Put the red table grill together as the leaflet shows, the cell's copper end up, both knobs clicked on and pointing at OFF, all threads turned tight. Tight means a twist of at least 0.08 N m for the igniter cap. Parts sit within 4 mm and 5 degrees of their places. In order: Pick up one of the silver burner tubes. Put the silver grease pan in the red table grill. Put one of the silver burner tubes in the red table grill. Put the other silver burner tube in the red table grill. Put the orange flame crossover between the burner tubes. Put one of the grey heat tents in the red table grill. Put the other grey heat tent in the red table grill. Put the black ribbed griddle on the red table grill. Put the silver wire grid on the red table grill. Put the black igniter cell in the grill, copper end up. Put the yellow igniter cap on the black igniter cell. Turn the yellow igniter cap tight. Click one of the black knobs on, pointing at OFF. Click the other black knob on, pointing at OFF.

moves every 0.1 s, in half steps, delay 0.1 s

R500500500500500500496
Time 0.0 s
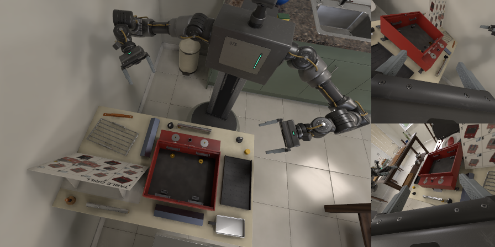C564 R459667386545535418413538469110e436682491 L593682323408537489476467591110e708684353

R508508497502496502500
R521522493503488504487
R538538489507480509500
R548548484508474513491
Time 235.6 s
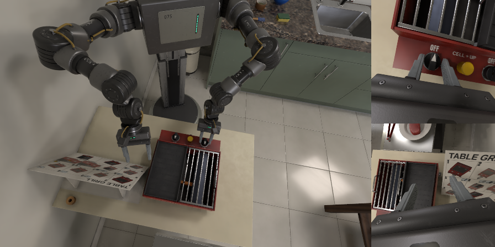C564 R465675294508582444401500485070e406605360 L537726333491587452401499517038e586628392

L511434505
L520432519502500500512
L540432537
L562438554500500500514
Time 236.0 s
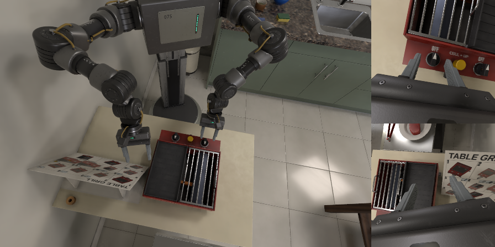C564 R465675294509582444401500485070e406605360 L541712336491588452401499517052e592618395

L578434568e580436554
L586432573500500500504
L580436570
L567446561
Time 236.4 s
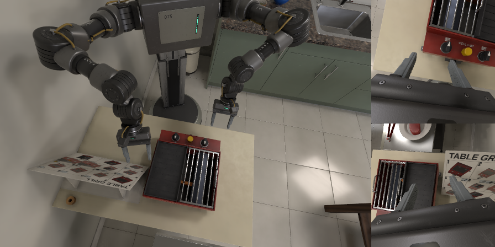C564 R465675294508582444401500485070e406605360 L557700349491587452401499517070e609606408

L547460544
L531474528
L516490514
hold
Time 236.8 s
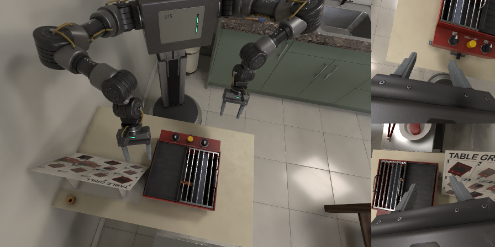C564 R465675294508582444401500485070e406605360 L564694356491587452401499517070e616602415

hold
L500500500
hold
hold
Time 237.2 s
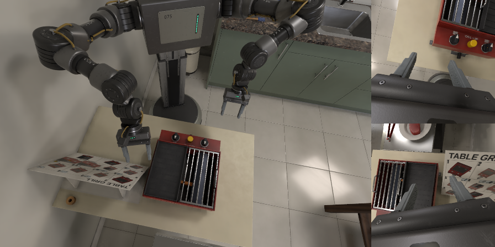C564 R465675294508582444401500485070e406605360 L564694356491587452401499517070e616602415

hold
hold
hold
hold
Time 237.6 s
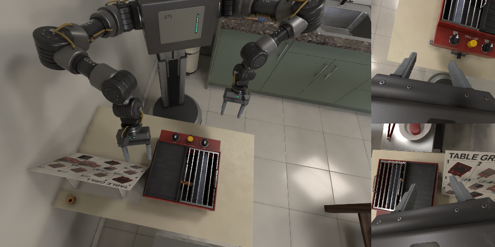C564 R465675294508582444401500485070e406605360 L564694356491587452401499517070e616602415

done
